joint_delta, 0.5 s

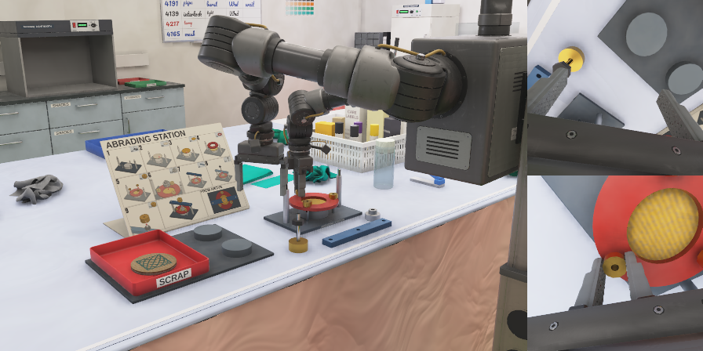R joints 84 -17 -136 24 -63 37 78, 652 -46 72, 0 0 -100, -91 42 0, 25. L joints 105 29 -119 104 -66 8 99, 519 233 172, 0 0 -100, 90 44 0, 110. Torso joints 783. Base. Camera -500 1137 596, 72 -64 -28, -67 -74 -2

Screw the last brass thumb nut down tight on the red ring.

R502509525512491474587512 L500500500500500500500500 B500500500
